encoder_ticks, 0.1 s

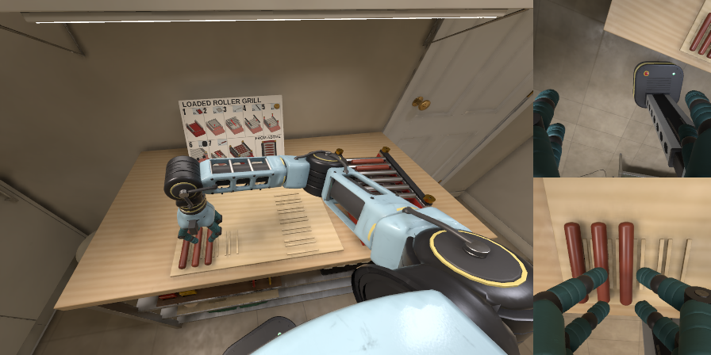R joints 70 19 -76 102 -108 96 9, 416 6 90, 2 7 -100, -34 -94 -8, 26, tips 19 -21 131, 19 21 131, -19 20 131, -19 -20 131. L joints 7 126 22 106 134 -103 116, 349 341 387, 0 0 -100, 0 -100 0, 112, tips 19 66 131, 19 -66 131, -19 -66 131, -19 66 131. Torso joints 718. Base. Head -28 46. Camera 124 -37 560, 61 -33 -72, -48 -88 0
2847,2268,1185,3210,823,3143,2148,26,19,-21,131,19,21,131,-19,20,131,-19,-20,131,2123,3486,2298,3250,3574,872,3371,112,19,66,131,19,-66,131,-19,-66,131,-19,66,131,718,0,0,2048,1725,2569

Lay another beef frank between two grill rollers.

2825,2271,1160,3205,793,3115,2145,20,19,-17,130,19,15,130,-19,14,130,-19,-14,130,2122,3486,2298,3250,3574,873,3371,112,19,66,131,19,-66,131,-19,-66,131,-19,66,131,718,0,0,2048,1726,2569
